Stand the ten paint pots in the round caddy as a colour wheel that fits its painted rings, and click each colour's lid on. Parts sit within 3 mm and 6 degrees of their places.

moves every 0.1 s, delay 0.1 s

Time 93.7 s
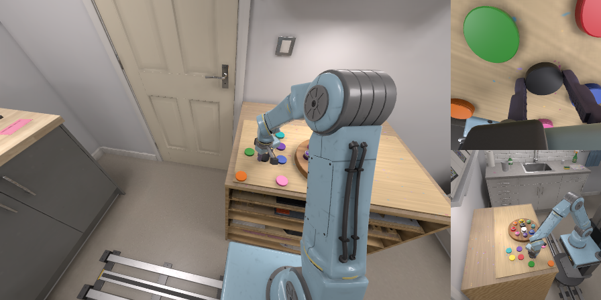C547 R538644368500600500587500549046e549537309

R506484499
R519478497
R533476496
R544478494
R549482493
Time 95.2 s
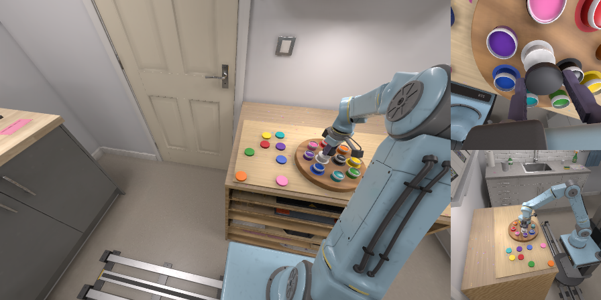C547 R606624359500600500587500549046e577532295

R525507497
R513508499
R505505500500500500500
hold
hold
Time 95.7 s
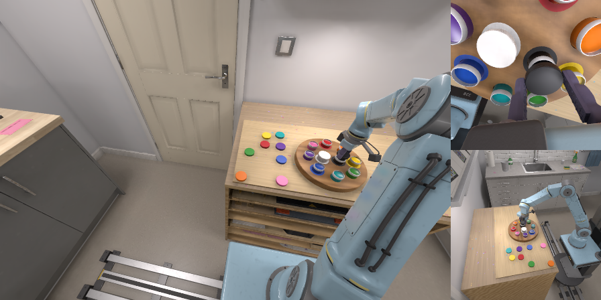C547 R616627358500600500587500549046e581534296

hold
R500505500
R500510500
R501512501
R500511500
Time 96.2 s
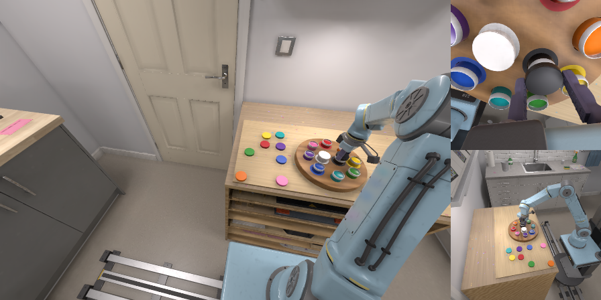C547 R616631358500600500587500549046e582536298

R500509500
R500507500
R500507500
R500509500
hold
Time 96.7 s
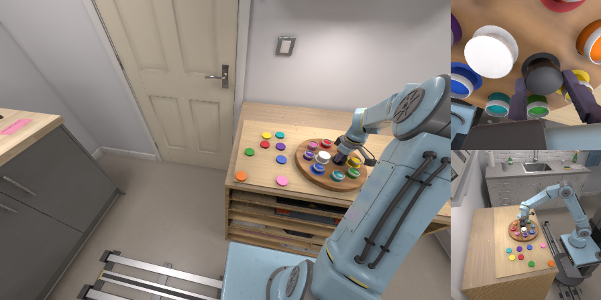C547 R616633358501600501587499549046e582536299

hold
R500504500
R500501500499500501511
R500500500
hold
hold
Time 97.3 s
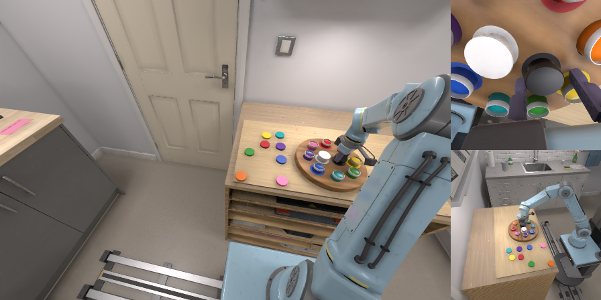C547 R616633358500600500587500549057e582536299

R500498500
R499491500
R498483499
R495478501
R490478504500501500500
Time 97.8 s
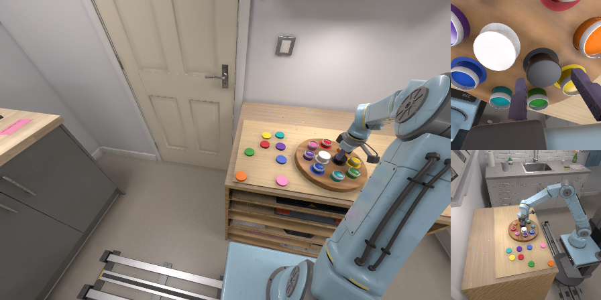C547 R615627358500600500587500549057e580534296

R476484511500503500500
R463491517500504500500
R455499521500504500500
R452503522500505500500
R450507522500505500500
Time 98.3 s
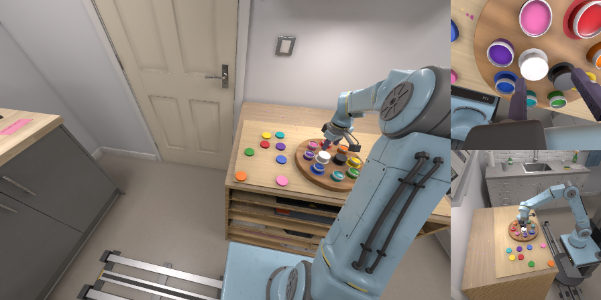C547 R592623368500600500591500541057e571533298

R450509522500505500500
R451510522500505501500
R451511522500504501500
R452512522500504500500e477509519
R453513521500505500500
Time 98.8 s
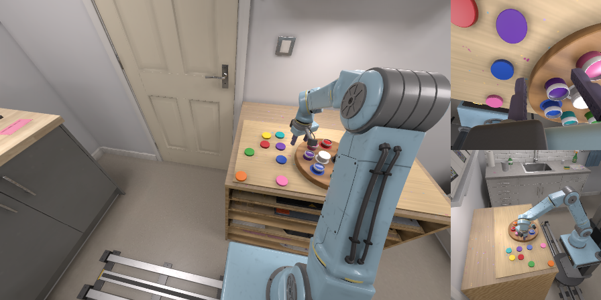C547 R566629379500600500594500533057e560537308

R452514522500505500500
R454515521500505500500
R458515519501504500500
R465514515501503500500
R477511510500502500500
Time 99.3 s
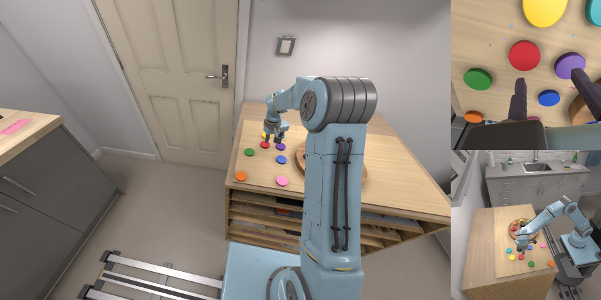C547 R544637389500600500597500526057e549544318

R487508506500502500500
R495504502
hold
R501500500
hold
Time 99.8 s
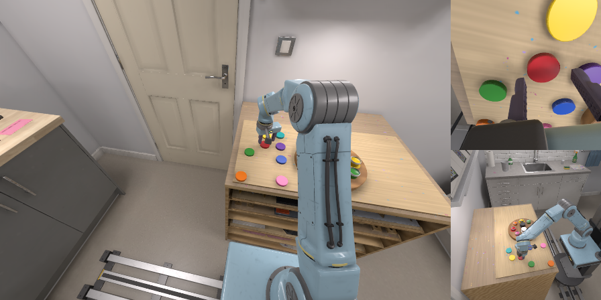C547 R542638390500600500597500525057e547546319

hold
hold
R499506500
R499511500
R499513500
R500511500
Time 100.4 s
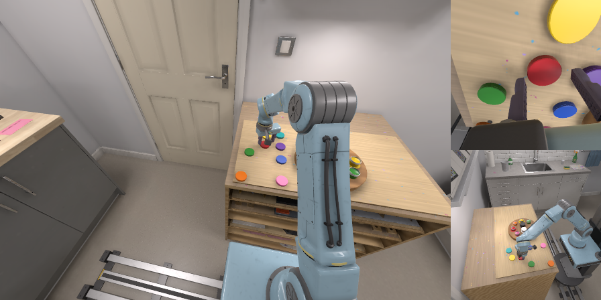C547 R541641390500600500597500525057e547547321

R500508500
R500504500
hold
hold
R500500500500500500460
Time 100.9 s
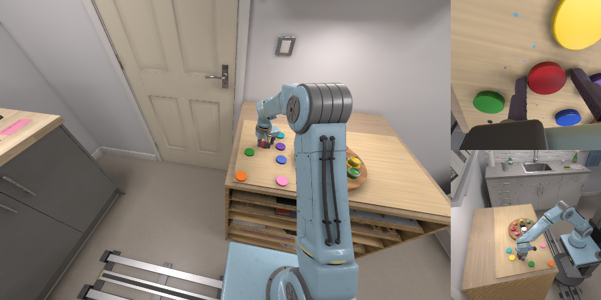C547 R541644390500600500597500525057e547548322

R500500500500500500460
R500500500500500500460
R500500500500500500460
R500500500500500500490
R500500500500500500490
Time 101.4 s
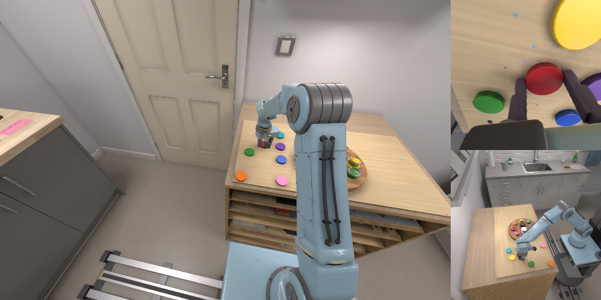C547 R541644390500600500597500525046e547548322

R501496500500500500490
R503487499
R513480498
R529476497
R543477496
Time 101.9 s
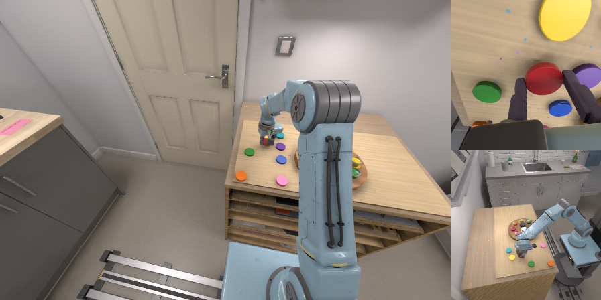C547 R550635389500600500597500525046e550545318

R550480495
R552485495
R554488495
R555490494
R555492494
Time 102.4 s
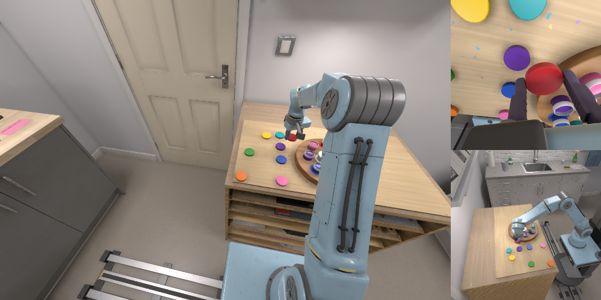C547 R576628387500600500597500525046e563542314

R556493494
R555495495
R552497495
R546500495
R535502496
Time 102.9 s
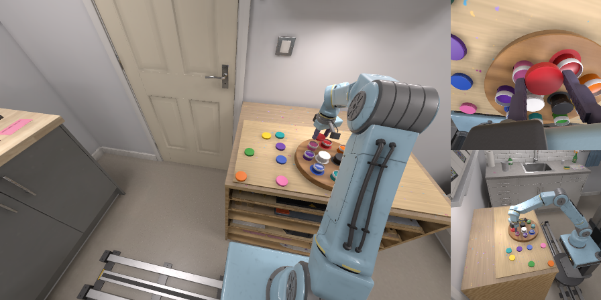C547 R606626384500600500597500525046e577545313

R522504498
R511504499
hold
R501500500
hold
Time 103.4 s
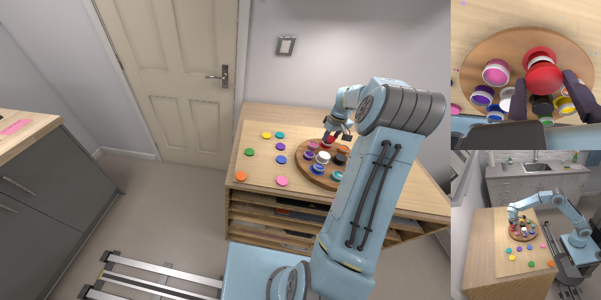C547 R611627383500600500597500525046e580546314

hold
R500505500
R501510500
R501512500
R500510500
R499509500
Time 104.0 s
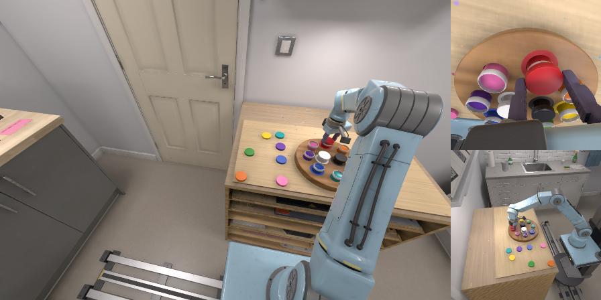C547 R611632384500600500597500525046e581548315

R500508500
R500507500
R500508500
hold
R500508500499500502500
hold
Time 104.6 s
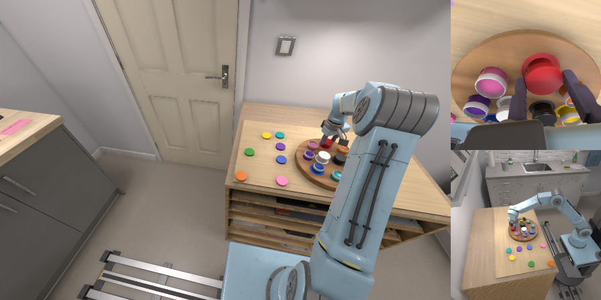C547 R611633384501600501597499525046e581548316

hold
R500504500
R500501500499500502511
R500500500
hold
R500500500500500500500
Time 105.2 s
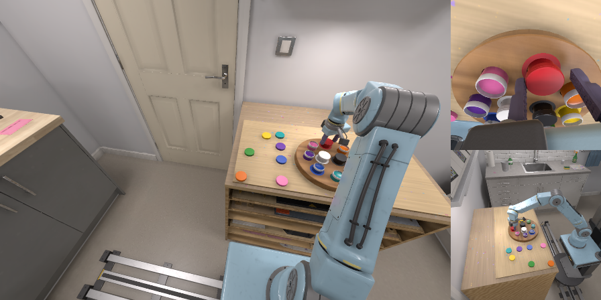C547 R611633384500600500597500525057e581548315

R500498500
R500491500
R498482499
R494475498
R487474495500501500500
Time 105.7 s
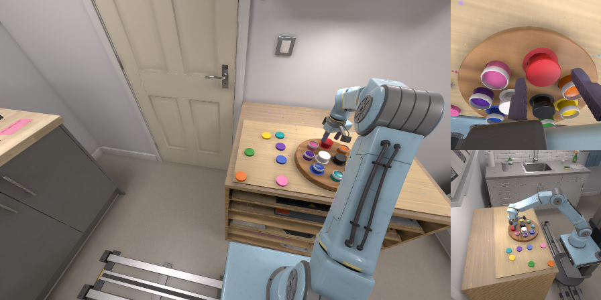C547 R609625383500600500597500524057e579545313

R473480490500502500500
R459487484500503500500
R450494482500504500500
R448500481500504500500
R448504481500504500500
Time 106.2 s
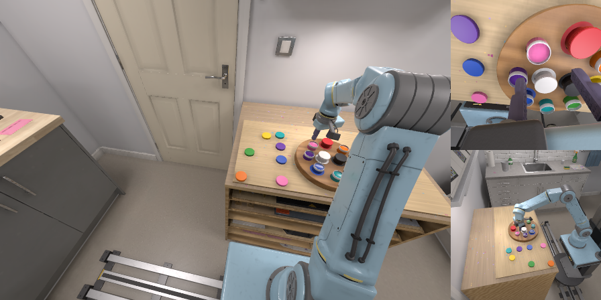C547 R588620375500600500598500519057e567535303

R448505480500503500500
R448506480500503501500
R449507481499504501500
R450509481499504500500
R449510481500503500500
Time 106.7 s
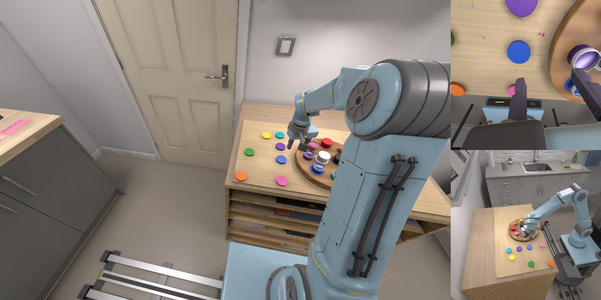C547 R560624364500600500599500512057e555529295

R448510481500503500500
R448511481500504500500
R450512481500504500500
R450512481500504500500
R450513481500503500500
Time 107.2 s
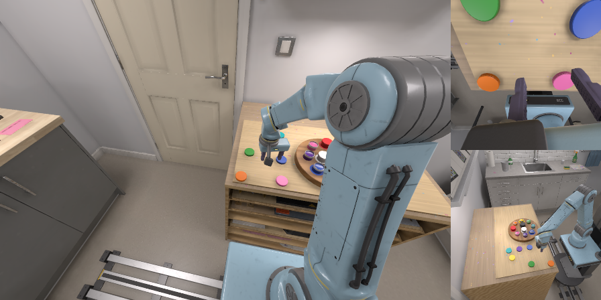C547 R532630353500600500600500504057e545527291

R451514482500503500500
R456514484500503501500
R463514486499503501500
R475511490
R485508495500501500500
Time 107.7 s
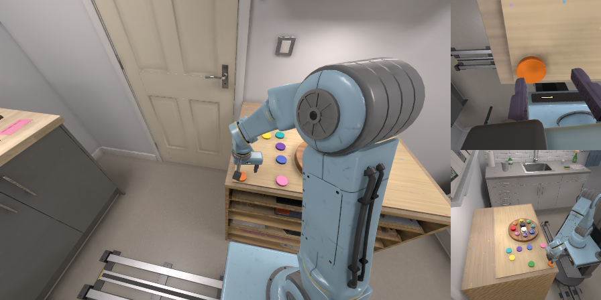C547 R511637345500600500600500499057e536529292

R494504498
hold
hold
hold
R499506500
R498511501
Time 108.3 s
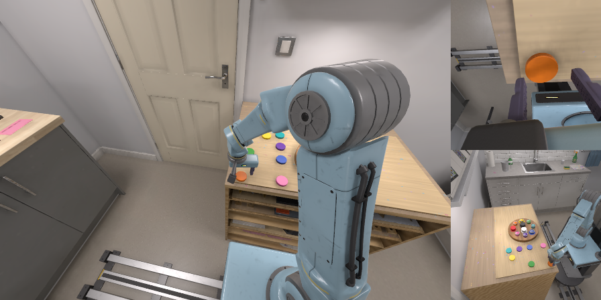C547 R509638344500600500600500499057e535529293

R498513501
R499511500
R500508500
R500504500
hold
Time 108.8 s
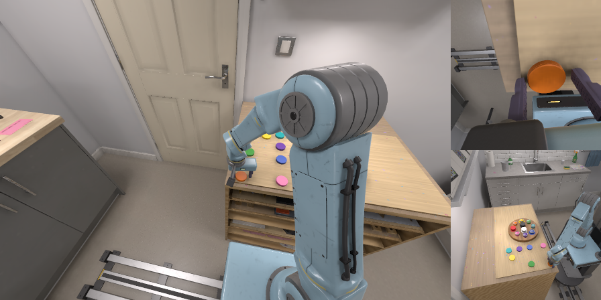C547 R509644344500600500600500499057e533531296

hold
R500500501500500500460
R500500500500500500460
R500500500500500500460
R500500500500500500460
R500500500500500500490
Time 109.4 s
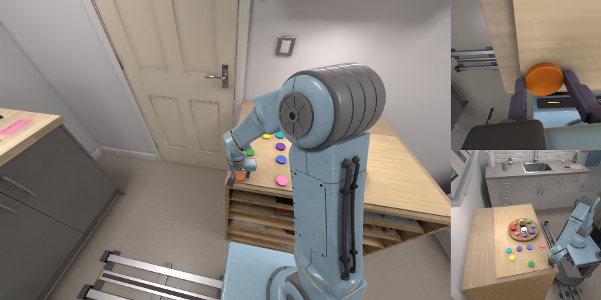C547 R509644345500600500600500499046e533531297

R500500500500500500490
R501499500500500500490
R503493501
R508486502
R522483506
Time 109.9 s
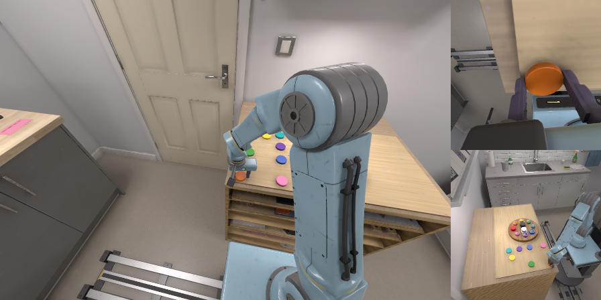C547 R510641345500600500600500499046e535530295

R538483510
R548485512
R551487512
R553489513
R554490514
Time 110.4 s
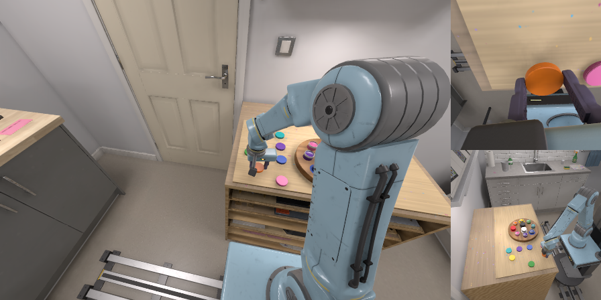C547 R532634351500600500600500499046e546527292

R554490514
R554491514
R555492514
R554493514
R553493513
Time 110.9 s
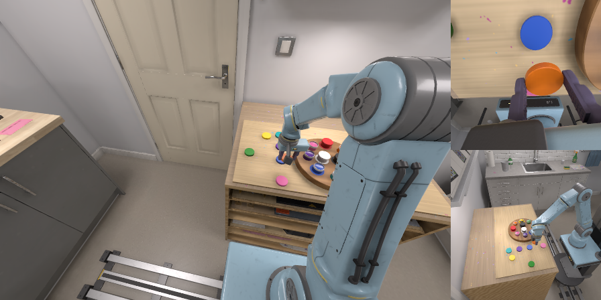C547 R565628359500600500600500499046e557529294

R554494514
R555494514
R554495514
R554495514
R555497514
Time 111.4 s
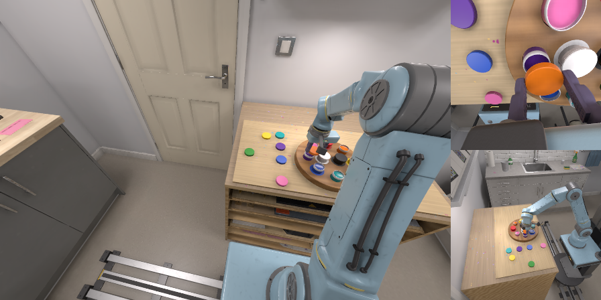C547 R591626366500600500600500499046e569534301

R555498514
R554499514
R549501512
R540504510
R526506507
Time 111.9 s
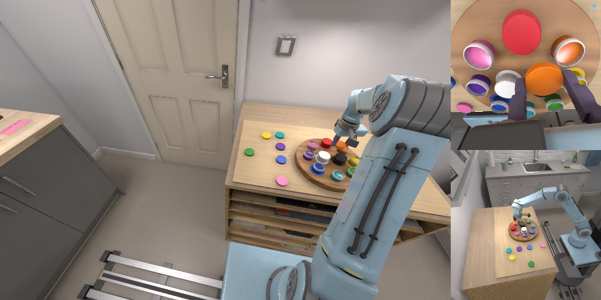C547 R621625374499600500600501499046e583544309

R515507504
R506504502
hold
hold
hold
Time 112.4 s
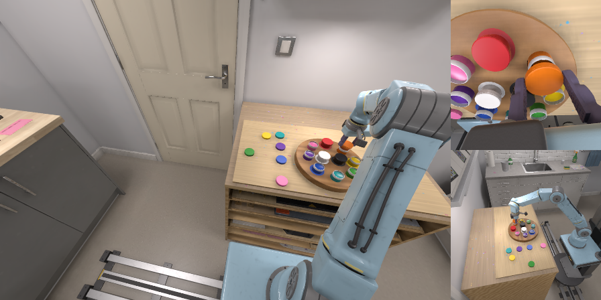C547 R625627375500600500600500499046e586546310

R501506500
R501511500
R501512500
R500510500
R500509500
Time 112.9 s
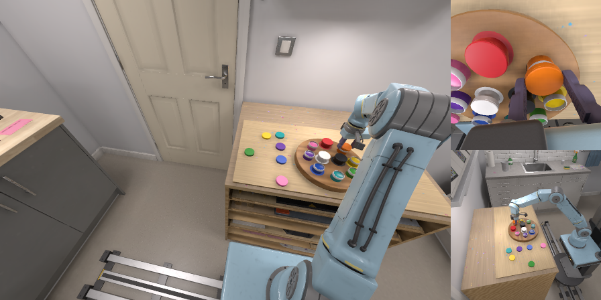C547 R626632375500600500600500499046e587547312

R500508500
R500507500
R500508500
R500508500
hold
hold
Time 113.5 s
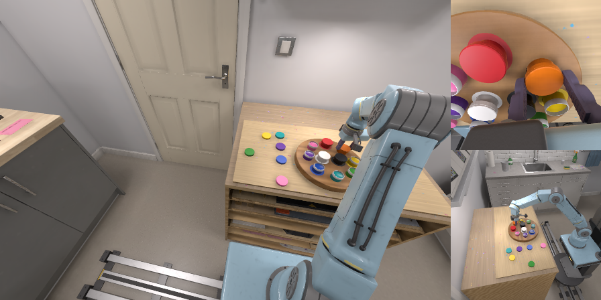C547 R626633376501600500600499499046e587548312

R500504500
R500501500500500501511
R500500500
hold
hold
R500498500
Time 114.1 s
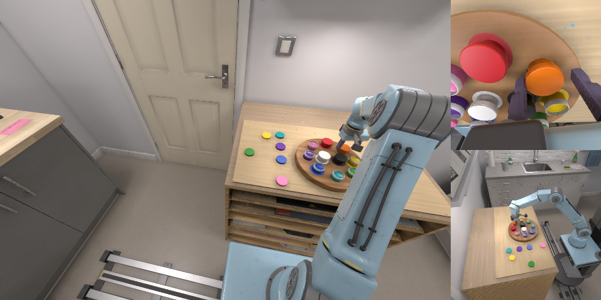C547 R626633375500600500600500499057e587548312

R499492500
R498484500
R496478501500501500500
R492478504499502500500
R479483510500504500500
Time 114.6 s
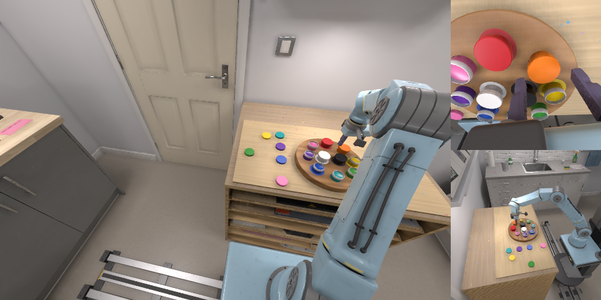C547 R624625376500600500600500497057e585545310

R466490516500506500500
R458497519500508500500
R454502521500509500500
R453505522500509500500
R454507522500508500500
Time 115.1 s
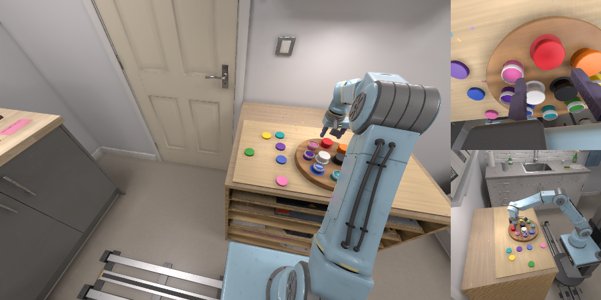C547 R599623387500600500598500481057e573544314

R454508522500508500500e474507515
R453509521500508501500
R454509521500509500500
R455510521500509500500
R454512522500508500500
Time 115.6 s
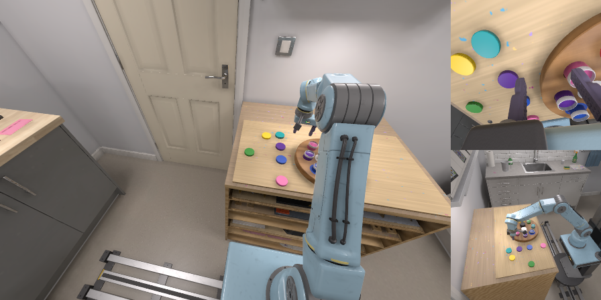C547 R574628399500600500594500465057e560549322

R454512522500508500500
R455513521500508500500
R455514520501508500500
R461514518501508500500
R469512514500506500500
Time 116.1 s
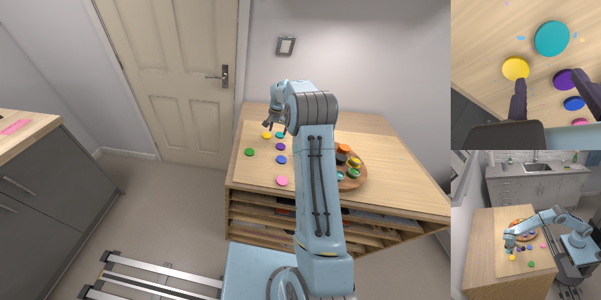C547 R553635408500600500588500453057e547558331

R480510510500504501500
R488508506500503501500
hold
hold
R500500500
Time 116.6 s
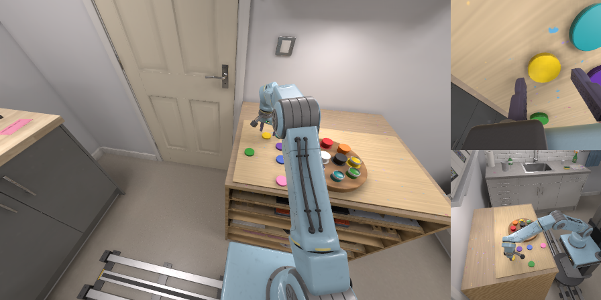C547 R546638411500600500586500449057e544562333

hold
R500501500
R501506499
R501511499
R500513500
R500511500
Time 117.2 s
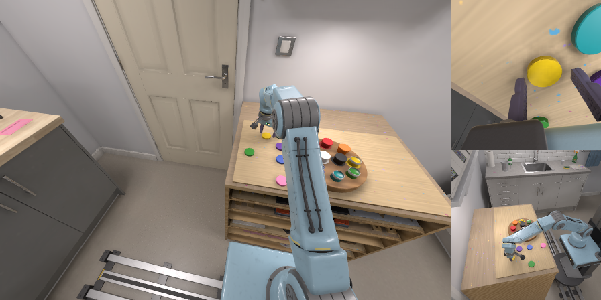C547 R547642411500600500586500449057e544563334

R500507500
R500504500
hold
hold
R500500500500500500460
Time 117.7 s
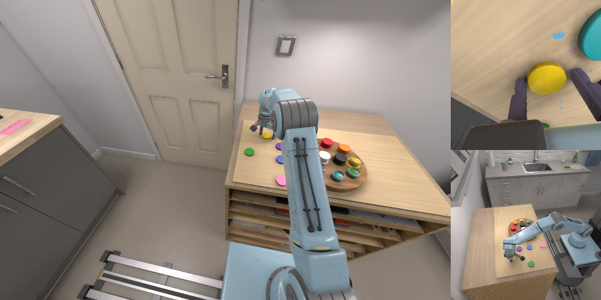C547 R547644411500600500586500449057e544564335

R500500500500500500460
R500500500500500500460
R500500500500500499460
R500500500500500500490
R500500500500500500490
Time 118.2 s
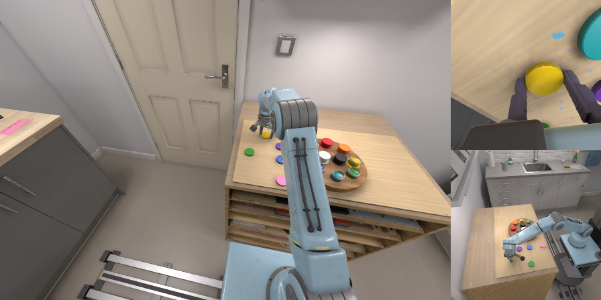C547 R546644411500600500586500449046e544564335

R501499500500500500490
R500492499
R503484498500501500500
R515477492500503500500
R527475485500505500500
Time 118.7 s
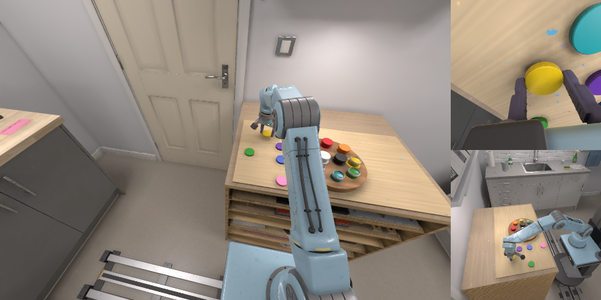C547 R549638409500600500585500447046e545560332

R537478478500506500500
R541483476500506500500
R544487475500507500500
R545489474500507500500
R545491474499506500500
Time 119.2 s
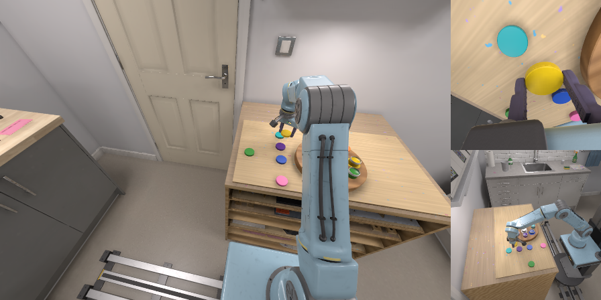C547 R571629397500600501578500437046e555548322

R546492474499506500500
R545494474500507500500
R545495474500507500500
R545496474500506500500
R545497474500506500500
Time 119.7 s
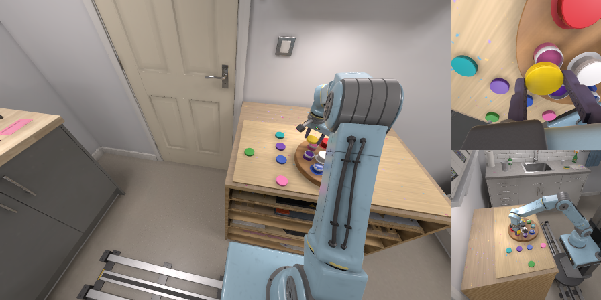C547 R599626382500600500569500428046e565543314

R546498473500506500500
R546499473499506500500
R545499474499507500500
R544500475500507500500
R539502478500505499500
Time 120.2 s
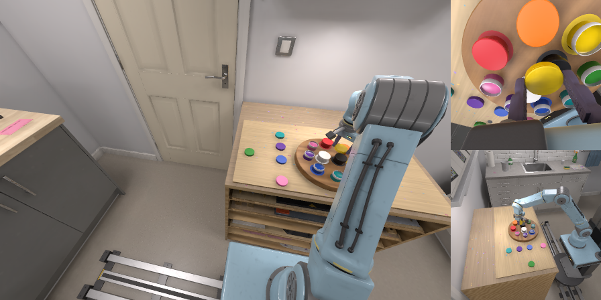C547 R623625368500600500560500420046e576541309

R532503482500504499500
R521504488500503500500
R513504492500502500500
R506503497500501500500
hold
